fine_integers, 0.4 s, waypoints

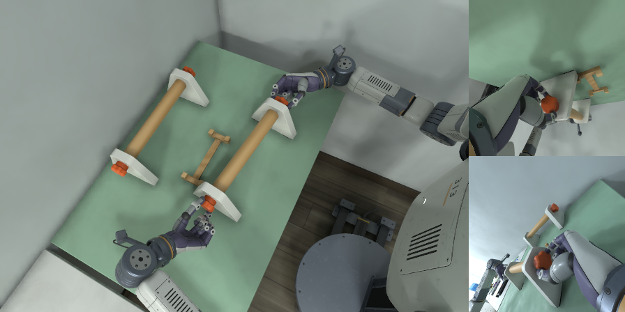R 502 -281 887, 5 100 0, 100 -5 -6, 23, tips 14 19 124, 15 71 125, 7 44 74, -10 40 66, -21 39 59. L 537 98 887, -7 -100 0, 33 -3 94, 23, tips 15 -20 124, 15 -73 125, 7 -44 74, -10 -40 66, -21 -39 59. Base. Camera 330 239 1653, 25 -35 -90, -88 -48 -5
50201,-28118,88676,-12753,-11351,-12048,2344,1405,1873,12448,1535,7063,12547,666,4371,7429,-981,4001,6603,-2114,3933,5943,53732,9772,88671,15692,2124,-3171,2318,1536,-2028,12446,1504,-7292,12519,670,-4401,7374,-955,-4045,6562,-2132,-3942,5928,0,0,0

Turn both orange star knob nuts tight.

50033,-28135,88770,-15338,-4483,-5347,631,1762,4268,11931,1865,4820,11930,670,4378,6901,-977,3997,6077,-2032,4040,5519,53631,9747,88808,15159,-4506,3457,603,1600,-4380,11831,1796,-5059,11911,673,-4406,6844,-950,-4045,6037,-2048,-4047,5503,10,-14,1
